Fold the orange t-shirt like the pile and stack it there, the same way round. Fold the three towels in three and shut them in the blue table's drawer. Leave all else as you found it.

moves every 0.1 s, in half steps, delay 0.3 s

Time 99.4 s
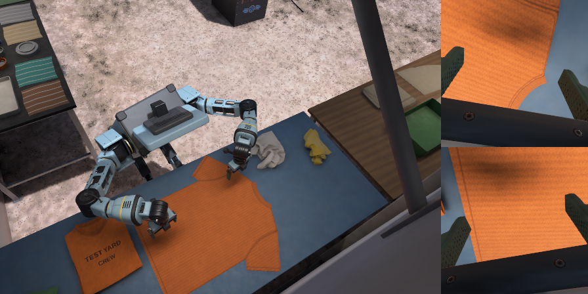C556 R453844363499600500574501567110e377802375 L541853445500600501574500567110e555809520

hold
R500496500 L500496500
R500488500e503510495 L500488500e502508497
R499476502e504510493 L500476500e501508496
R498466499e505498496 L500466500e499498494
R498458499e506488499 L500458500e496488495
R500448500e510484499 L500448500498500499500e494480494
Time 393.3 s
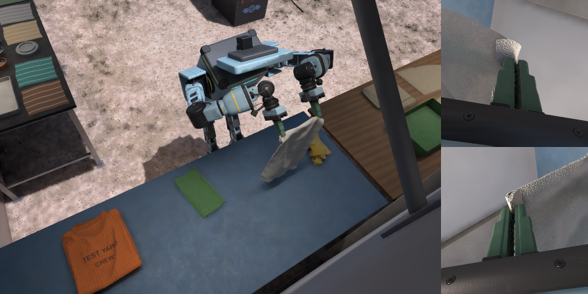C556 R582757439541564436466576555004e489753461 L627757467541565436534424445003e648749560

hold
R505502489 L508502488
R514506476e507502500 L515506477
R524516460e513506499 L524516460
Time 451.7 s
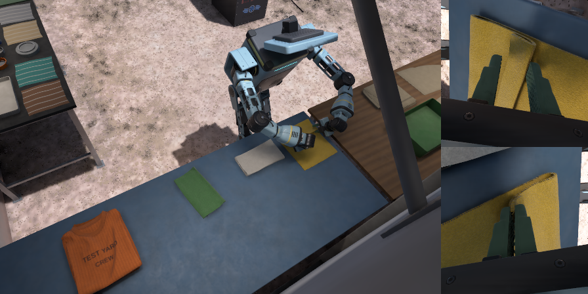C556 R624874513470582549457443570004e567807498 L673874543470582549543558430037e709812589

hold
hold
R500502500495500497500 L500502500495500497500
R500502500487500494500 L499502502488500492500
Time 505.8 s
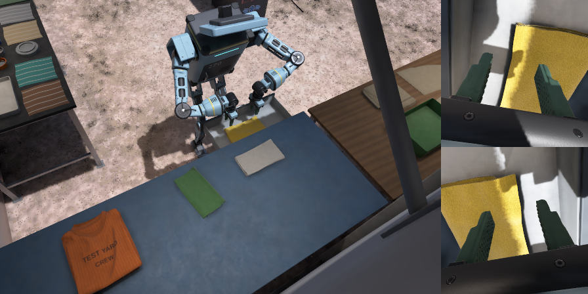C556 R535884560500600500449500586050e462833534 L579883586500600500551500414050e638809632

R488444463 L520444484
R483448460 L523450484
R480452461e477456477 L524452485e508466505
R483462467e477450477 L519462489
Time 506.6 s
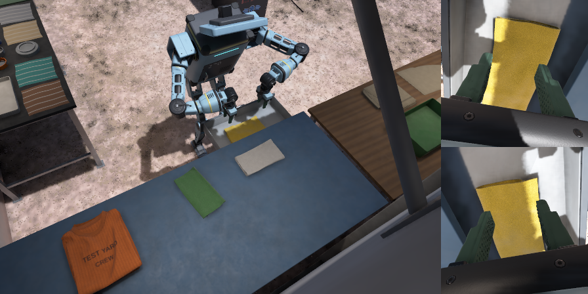C556 R530863547500600500449500586050e457819527 L587862580500600500551500414050e641797634

hold
R497500498501500498500 L503500499
R491502489502500497500 L511500502
R479504477504500493500 L521498504
R468506462506500487500 L532498506
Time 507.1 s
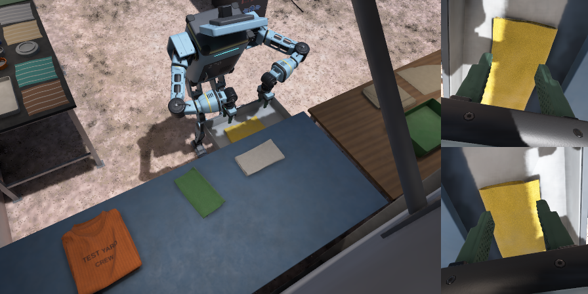C556 R530862546500600500449500586050e456817526 L588862580500600500551500414050e642796634

R459506454507500486500 L542496509
R455508449508500484500 L547496509
R456508450508500484500 L547496509
R464506460508500488500 L539498506
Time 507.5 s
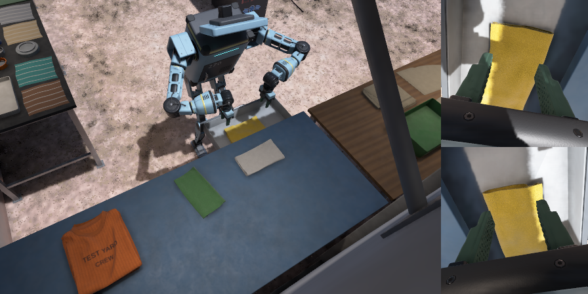C556 R526862541505600503449500586050e447817526 L592861581500600500551500414050e643796638

R474504471505500492500 L527498503
R487502484503500495500 L513500502
hold
hold
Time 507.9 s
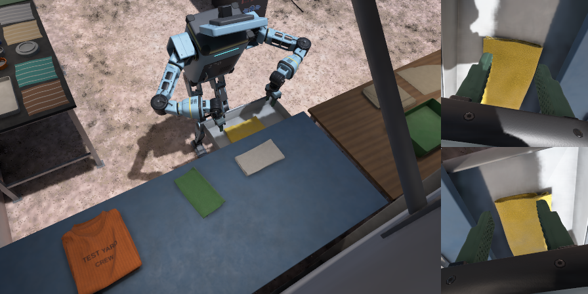C556 R516864530516598510449500586050e429815530 L602860583500600500551500414050e646795646

hold
hold
hold
R502500501
hold
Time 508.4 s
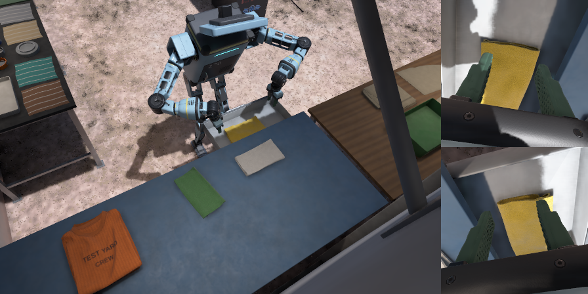C556 R515864528518598511449500586050e429815530 L603861583500600500551500414050e646795646

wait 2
R509498489499500502497 L496498481500500500497
R519494474498500503497 L491496458
R532492459497500505500 L486496434
R541492448496498507500 L483496417500498500500e470496425
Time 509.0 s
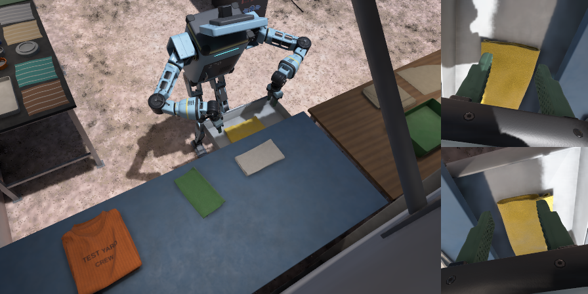C556 R515864528518598511449500586050e429815530 L603861583500600500551500414050e646795646

R545492443496498507500 L481496409e465494422
R545494443496500507500 L482496407
R543496445495500508500 L482498407
R545496443495498508500 L485498406
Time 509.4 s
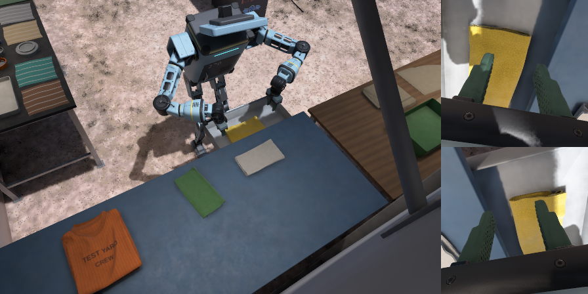C556 R523862519514599508448500586047e442814526 L600860567500600500551500414047e640794630

R545500443496498507500 L487500407500498500500
R547504443496500507500e571482494 L487504407
R546508444494500506500 L488512409497498501500
R543514445494498506500 L489522411
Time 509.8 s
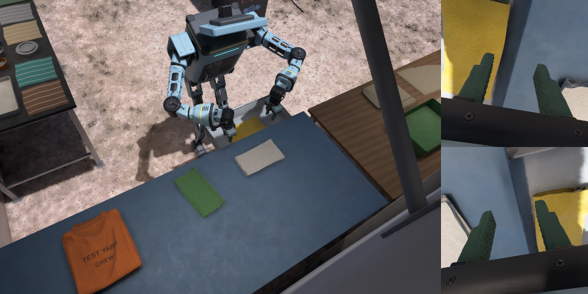C556 R532862508508600506448500585047e453813524 L597859549500600501551501414047e632795618

R539522452497498505500 L493530419498498499500
R537524455495498504500 L495532427
R532524462 L496532437
R527520470496500502500 L496528447
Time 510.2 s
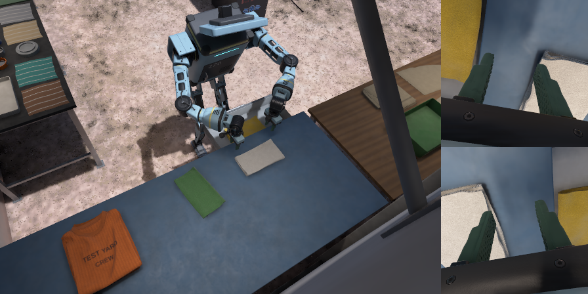C556 R542864496503600503447499585047e469810524 L595862530499600501553501415047e617797603

R516514479 L499520466
L500510486
hold
hold
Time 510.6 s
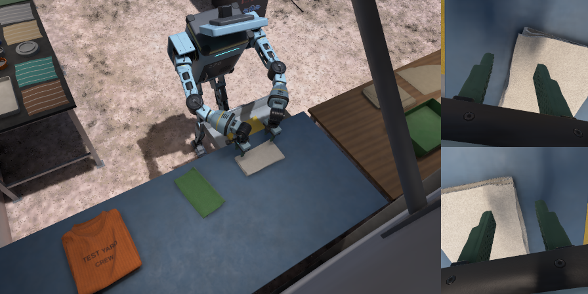C556 R549868488500600501446500584047e483809527 L594868516499600501553501415047e598801592

hold
hold
R503524495493500496500 L502524497492500495500
R505544492487500491500 L503542495487502491500
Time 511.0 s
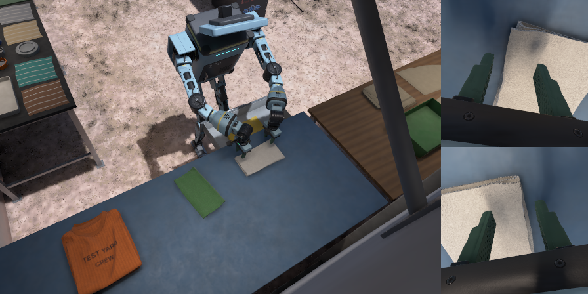C556 R550869487500600500446500584047e485809528 L594869514500600500553500415047e593801590

R503534495489500495500 L504534498490502493500
R502508497
L500500500
hold
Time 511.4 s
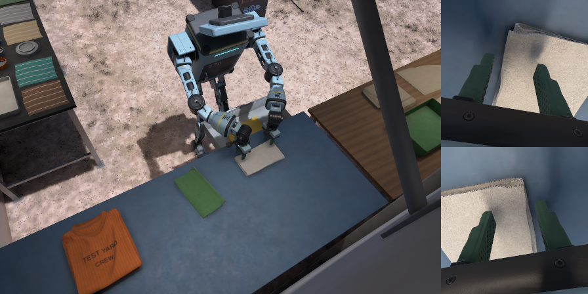C556 R551874486503600495447506584047e483812528 L594874514503600495553494415047e597804592

R500504500 L500504500
R500522500 L500520500
R500536500 L500536500
R500528500 L500530500
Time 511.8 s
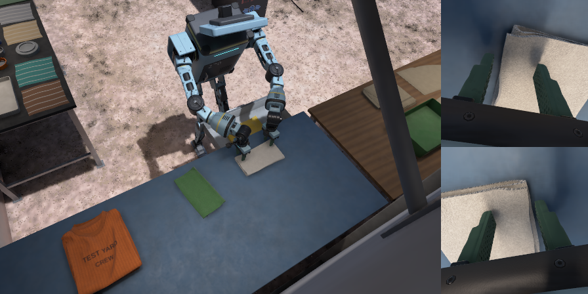C556 R551875486504600493447508584047e482812528 L594875513505600493552492415047e598805592

R498510499
hold
hold
R499504497500500500497 L501502498500500500497
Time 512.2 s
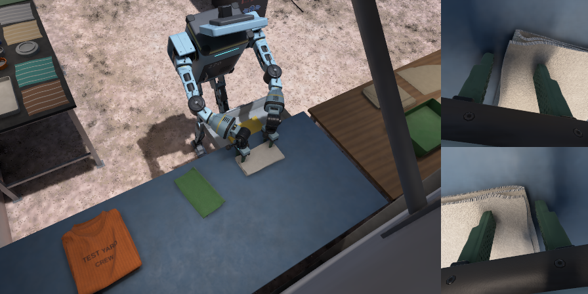C556 R551880485504600493447508584047e484815529 L594880513504600493552492415047e595808592

R501504496498500499496 L502502497498500499496
R501504496 L503502495
R501504496498500499497 L503502495498500499497
R502504494 L503502495
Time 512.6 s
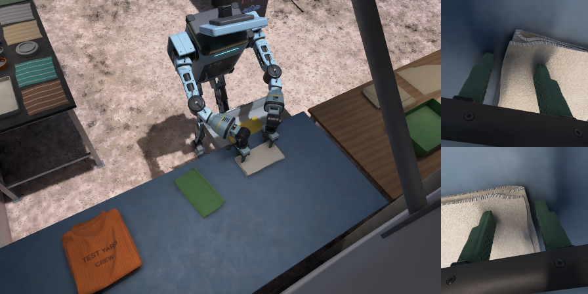C556 R551880485505600492447509584043e483815529 L594880513505600493552491415043e595808592

R501506496498500499497 L503502495498500499497
R503504495498500499500 L503502495498500499500
R501504496498500499497 L502502497497500498497
R502504494498500499500 L503502495
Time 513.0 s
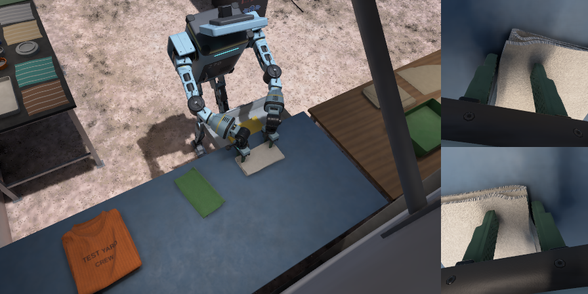C556 R552880485506599491447511584040e483815529 L595880512506599491552490415040e595808592

R502504494498500499497 L503502495498500499497
R502504494498500499500 L502502494498500499500
R501504496498500499497 L503502495498500499497
R502504494496500499500 L503502495498500499500e502494501
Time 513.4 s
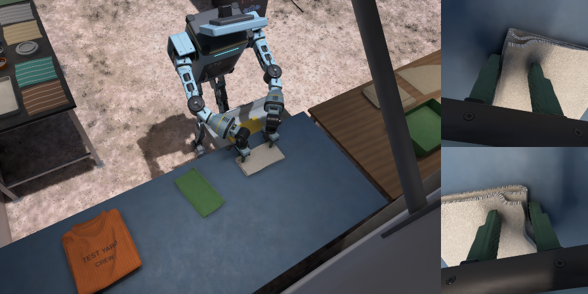C556 R552880484507599489447513584034e483815529 L596880511507599489552487415034e595808592

R501504496497500501497 L502502497498500499497e503494502
L502502497498500499500e502498501
R501504498500500500497 L501504498500500500497e499500502
Le499500502
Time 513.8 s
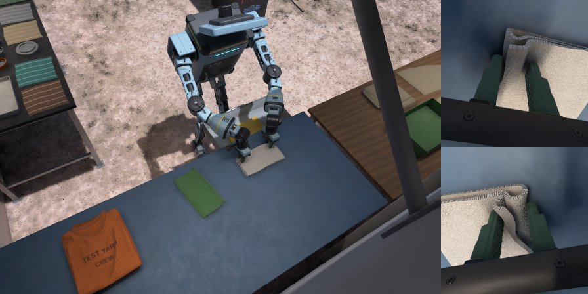C556 R553880483508599487447515583028e483815529 L596880510508599488552485416028e595807592

R498504499500500500497 L500502500500500500497
hold
R499506502502500501497 L502502501500500500497
hold
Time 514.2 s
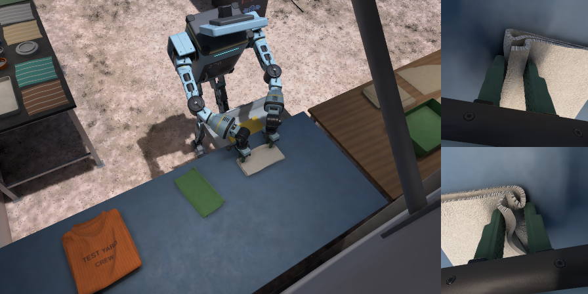C556 R553880482509599486447516583023e483815529 L596880510509599487552484416023e595807592

R498504499502500501497 L501504498500500500497
hold
hold
R498506499500502500491 L500502500502500501492
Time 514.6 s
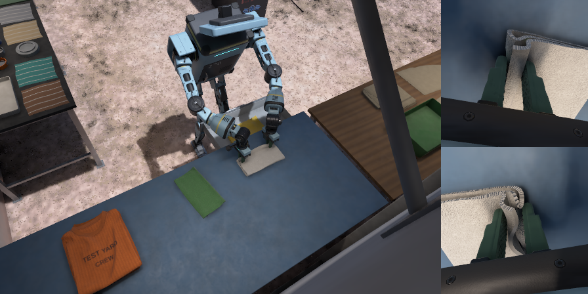C556 R553880482509599486447516583019e483815529 L596880510509599487552484416018e596807592

R498506499500502500491 L500502500502500501492
R498506499500500500495 L500504500500500500493
R498506499502500501495 L500504500500500500493
L500504500500500500493
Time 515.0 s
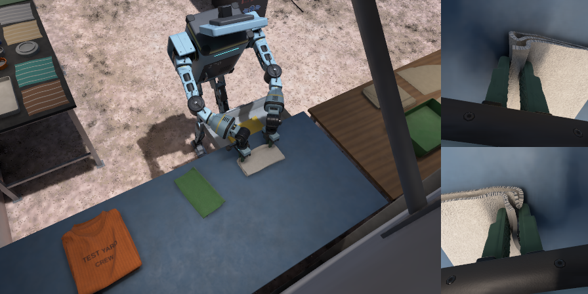C556 R553880482509599487447516583010e483815529 L596880510508599487552484416013e595807592

L500506500500500500495
L500504500500500500495
L500504500502500501495
R498506499500500500500
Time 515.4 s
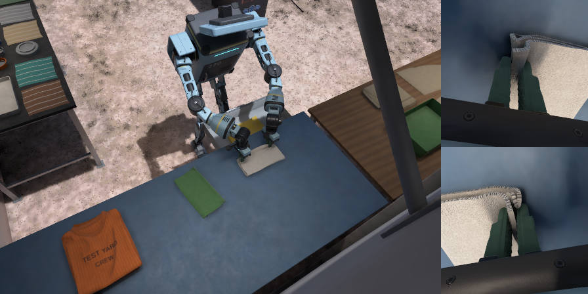C556 R553880482509599487447516583008e483815529 L596880510508599487552484416010e596807592

hold
hold
R501494498 L501490498500500500500
R502478497498500499500e496484492 L502474497498500499500
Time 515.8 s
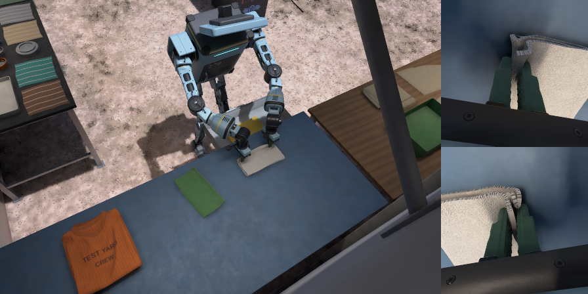C556 R553880482509599487447516583008e483815529 L596880510508599487552484416008e596807592

R502456497 L504454498497500498500
R500438500496502499500 L503438499497500498500
R496434509494502498500 L499434509495500497500
R494438520493502496500 L495438518493500496500
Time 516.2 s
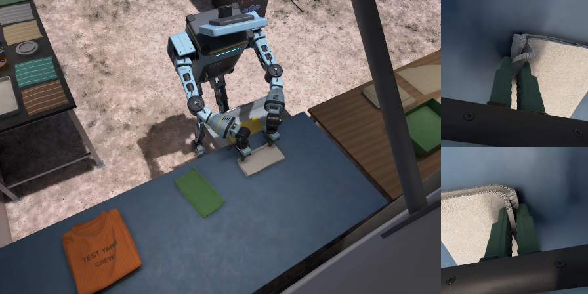C556 R553878482509599486447516583007e482814528 L596878510508599486552484416007e597805592

R491440528493502496500 L494442527493500496500
R491444535493502496500 L492446533494500498500e552462527
R492452541493502496500 L492452538494502498500
R492456545495502497500 L493456543495502497500
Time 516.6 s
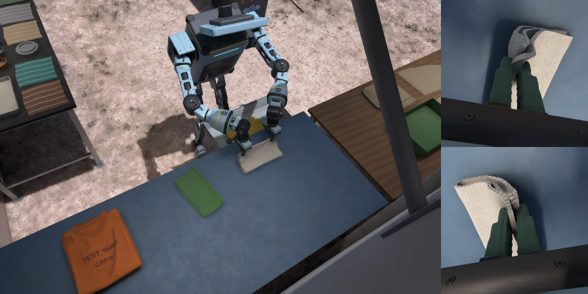C556 R553864484511598482448521583007e476809525 L596864511511598482551479417007e607798596

R493460551495500497500 L494460549495500497500
R494462553495500497500 L495462552495500497500
R496468557495502497500e482488495 L497468555495502497500
R496472557495502497500 L499472557495502497500
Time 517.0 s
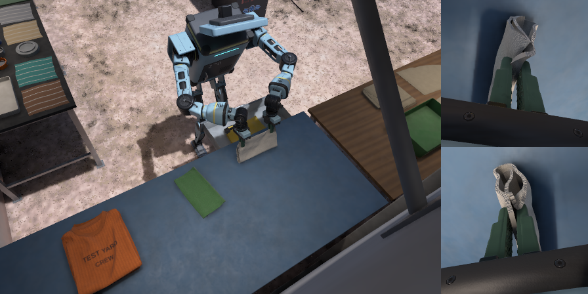C556 R551853493513597478450526583007e468807523 L594853520514597478550474417007e618790602

R496478560495500497500 L498478558497500498500
R495484562497500498500 L496484560497500498500e532482538
R496492564497502498500 L495492562497502498500e529484536
R496498564 L494498563
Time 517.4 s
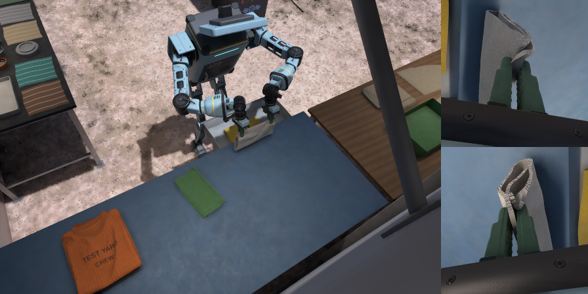C556 R549846505516595473451531582007e464805522 L594845531516595473549469418007e627786611

R495508566 L493508565498500499500
R496512564 L494512563
R494520563 L494520563
R495524559 L494522561
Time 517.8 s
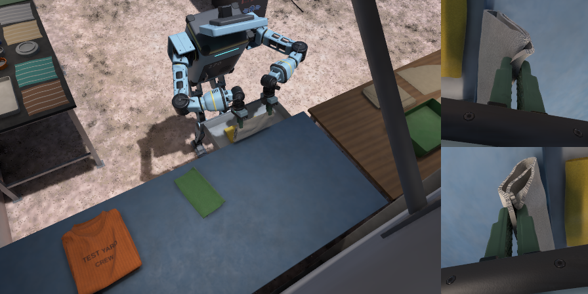C556 R548843519517594471453534581007e463806522 L592843545517594471548466419007e634783619

R495522547499500502500 L494522549
R497516534 L498518532
R498510518 L499510516
hold
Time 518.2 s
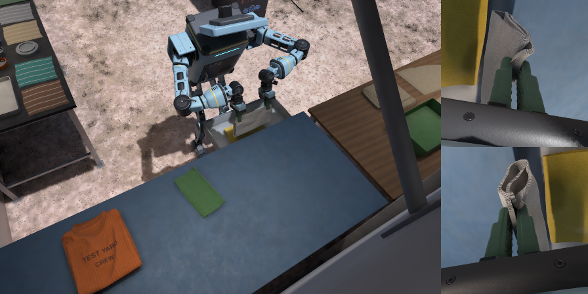C556 R546847533517594471453534581007e465809523 L591847559517594470548465419007e638785627

hold
L500500500
R500500500498500499500
hold
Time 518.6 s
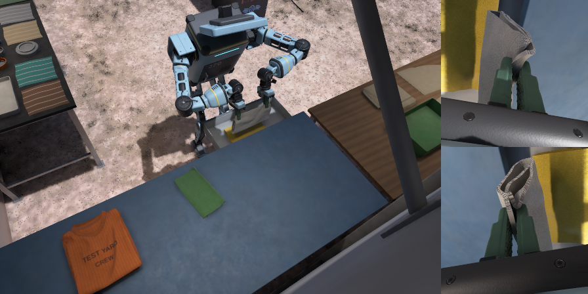C556 R546849537517594471452534581007e466811524 L590849563517594470548466419007e640787629

hold
hold
hold
hold
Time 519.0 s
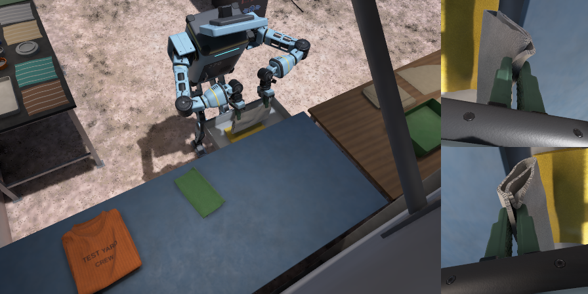C556 R546849537517594470452534581007e466811524 L590849563517594470548466419007e640787629

hold
hold
hold
hold
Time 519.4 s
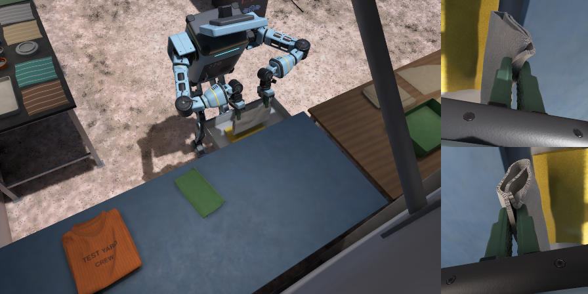C556 R546849537517594470452534581007e466811524 L590849563517594470548466419007e640787629

hold
hold
hold
hold
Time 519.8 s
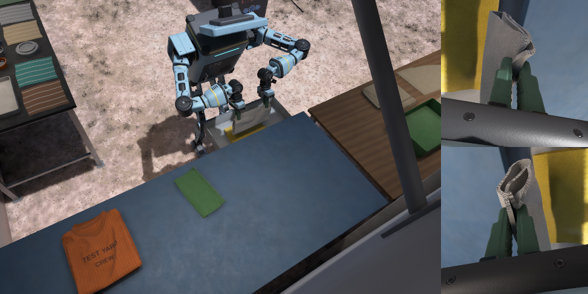C556 R546849537517594470452534581007e466811524 L590849563517594470548466419007e640787629

hold
hold
hold
hold
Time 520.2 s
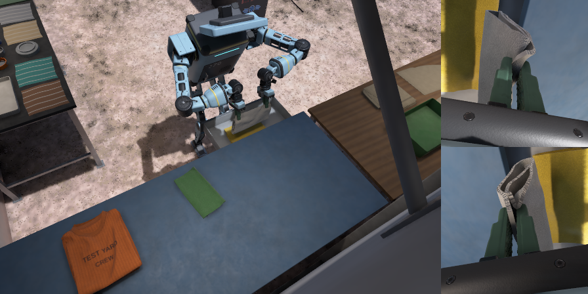C556 R546849537517594470452534581007e466811524 L590849563517594470548466419007e640787629

hold
hold
hold
hold
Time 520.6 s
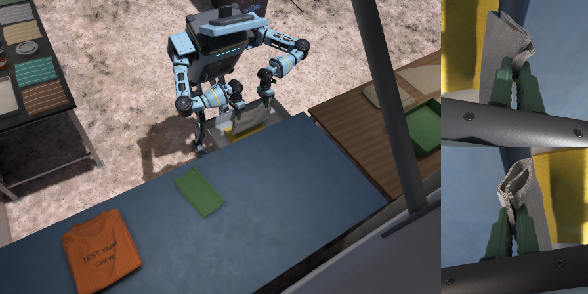C556 R546849537517594470452534581007e466811524 L590849563517594470548466419007e640787629

hold
hold
hold
hold
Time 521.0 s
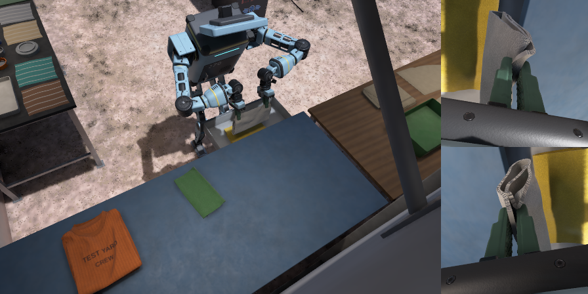C556 R546849537517594470452534581007e466811524 L590849563517594470548466419007e640787629

R501514503 L499514504
R500530507 L500530507e498508499
R501548510 L501548510
R502558508 L502558508
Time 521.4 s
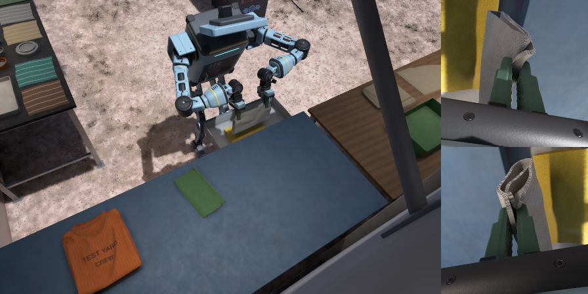C556 R546849537517594470452534581007e466811524 L590849563517594470548466419007e640787629

R502566504 L502566504
R504566498 L504564498
R505566492e495522508 L507564490
R506564487e496518509 L508564488500500500500
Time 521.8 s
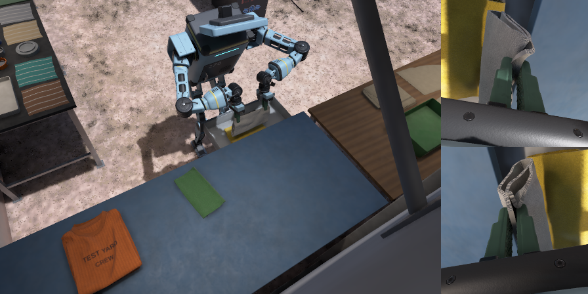C556 R546859539517594470452534581007e466816526 L590859565517594470548466419007e640791629

R499564497502500501500 L501564498502500501500
R492562512503500502500 L492562512503500502500
R485560526505500503500 L485560526507500504500
R482554534509500504500 L482554534508500505500
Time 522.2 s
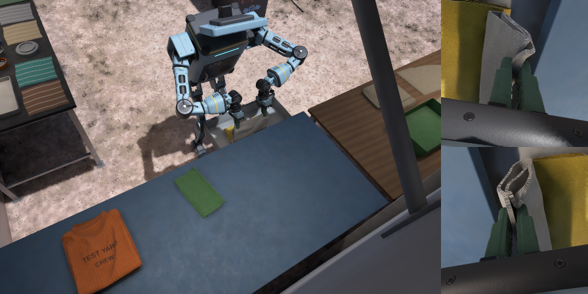C556 R547873538517594471452534581007e465821528 L592873564517594471548466419007e638799628

R478550541513500506500 L478550541513500506500e494522498
R473548545514500507500 L474548543514500507500
R472548546516500508500 L473548545516500508500
R474548543516500508500 L475548546517500511500
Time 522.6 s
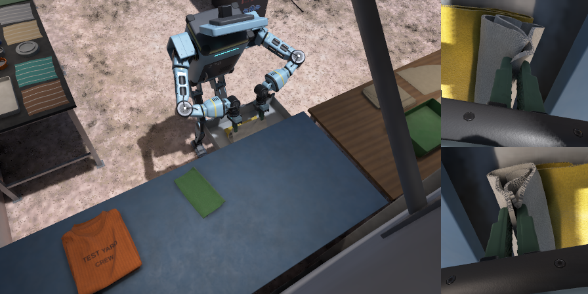C556 R545886542514596475452529583007e464828531 L589886568514596475549471418007e637806629

R480540535513500509500 L481538536513500509500
R485528526510500507500 L486526524510500507500
R493514514507500504500 L491514513
hold
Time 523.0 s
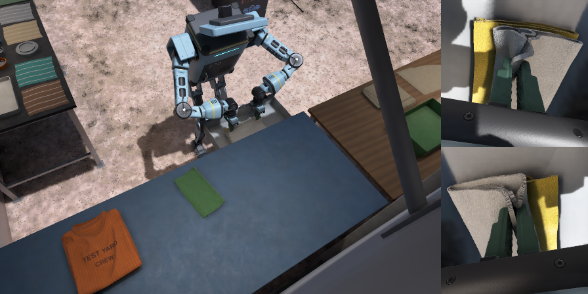C556 R539897552509599486450516585007e461833534 L583897578508599486550484415007e635812629

hold
hold
R499500504502500501540 L501502506503500499540
R501502510503500502540 L501502510506500502540
